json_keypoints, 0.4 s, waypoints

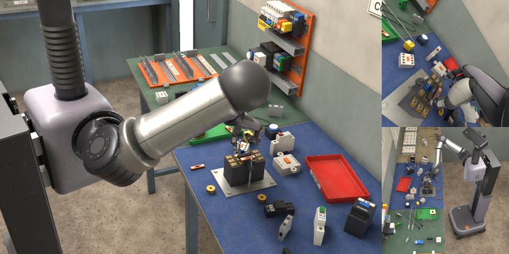R 482 -79 126, 0 0 -100, 97 -25 0, 35, tips 13 7 105, 13 72 106, 5 36 62, -9 34 55. Base. Camera -148 -757 792, 46 70 -55, 83 -55 0
{"arm": {"points": [482.4, -79.1, 245.5, 455.8, -72.1, 125.5, 509.1, -86.0, 125.5], "thumb": [12.7, 6.6, 104.7], "index": [13.3, 72.2, 105.8], "middle": [5.5, 36.5, 62.3], "ring": [-8.6, 34.0, 55.3]}, "base": [0.0, 0.0, 0.000]}

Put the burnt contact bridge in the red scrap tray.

{"arm": {"points": [482.8, -79.0, 212.8, 456.2, -72.0, 92.8, 509.5, -85.9, 92.8], "thumb": [12.8, 6.7, 104.7], "index": [13.3, 71.6, 105.7], "middle": [5.1, 36.9, 61.7], "ring": [-8.6, 34.1, 55.3]}, "base": [0.0, 0.1, 0.000]}
